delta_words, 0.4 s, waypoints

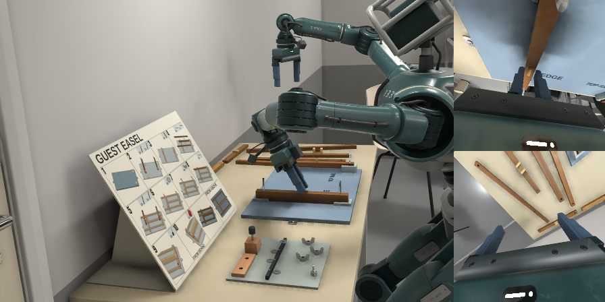R 204 270 1961, 1 100 1, -66 1 -75, 110. L 178 488 1410, 44 88 -15, 32 0 95, 21. Base. Camera 1323, -2 26 97, 100 6 0

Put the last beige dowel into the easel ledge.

R right 0 L right 0 tipaway 0 close 21 B500500500
